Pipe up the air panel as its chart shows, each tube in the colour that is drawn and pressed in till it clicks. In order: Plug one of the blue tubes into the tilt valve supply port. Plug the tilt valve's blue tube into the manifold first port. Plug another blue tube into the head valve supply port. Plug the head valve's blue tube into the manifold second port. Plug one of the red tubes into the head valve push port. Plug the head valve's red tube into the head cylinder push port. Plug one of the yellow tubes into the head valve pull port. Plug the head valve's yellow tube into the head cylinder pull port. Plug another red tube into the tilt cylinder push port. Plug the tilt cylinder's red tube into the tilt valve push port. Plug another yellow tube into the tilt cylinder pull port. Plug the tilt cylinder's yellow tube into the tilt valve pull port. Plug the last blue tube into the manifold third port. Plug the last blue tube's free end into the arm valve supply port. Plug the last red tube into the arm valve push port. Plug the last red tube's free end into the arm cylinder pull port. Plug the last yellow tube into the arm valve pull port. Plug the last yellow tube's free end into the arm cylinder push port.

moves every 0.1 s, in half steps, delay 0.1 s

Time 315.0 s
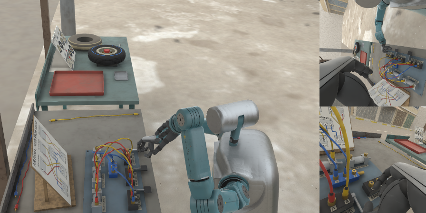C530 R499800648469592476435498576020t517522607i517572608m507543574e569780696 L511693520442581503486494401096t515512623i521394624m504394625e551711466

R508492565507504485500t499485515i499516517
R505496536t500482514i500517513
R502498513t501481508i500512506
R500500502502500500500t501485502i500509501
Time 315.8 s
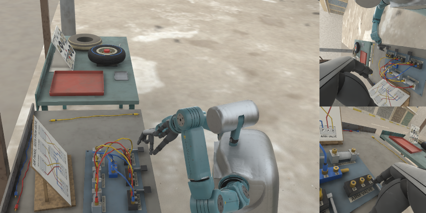C530 R501799659476595481437500578068t515489623i515601625m507543574e574775702 L511693520442581503486494401096t515512623i521394624m504394625e551711466

B499494505
B497489511
B496483517
B496478522
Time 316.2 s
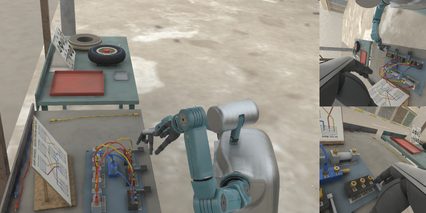C530 R500799660477595481435500576069t515487623i515601625m507543574e573775703 L514693521442581502488494401096t515512623i521394624m504394625e554711467

B495472527
B494467531
B493462536
B493458541
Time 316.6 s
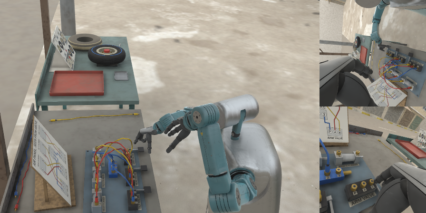C530 R497799662479595479429500570069t515488623i515601625m507543574e566775711 L523693525442581497497494400096t515512623i521394624m504394625e567711474

B492453545
B491449549
B491445553
B491442556
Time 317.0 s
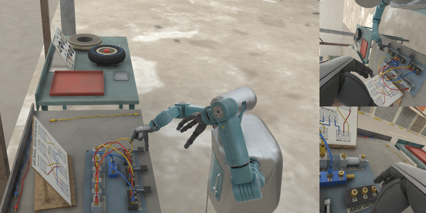C530 R492799665482595476419500559069t515488623i515601625m507543574e554775723 L537693533443581488512494401096t515512623i521394624m504394625e587711488

B490439558
B490436561
B490434564
B490432565
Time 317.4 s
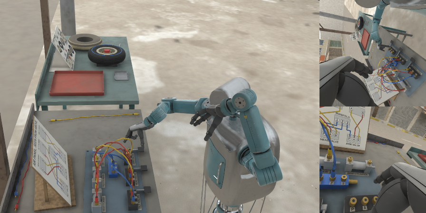C530 R484799667487595473410500543069t515488623i515601625m507543574e535775736 L554693546446581478530494405096t515512623i521394624m504394625e610711511

B490431566
B490430567
B489429568
B489429568
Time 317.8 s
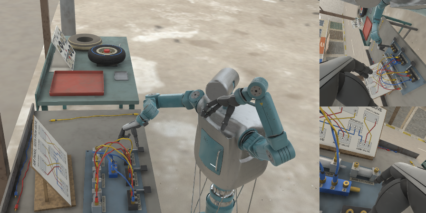C530 R475799668493595471403500523069t515488623i515601625m507543574e511775746 L569693564452581467549494413096t515512623i521394624m504394625e631711541

B490430567
B490431566
B490432566
B490434564
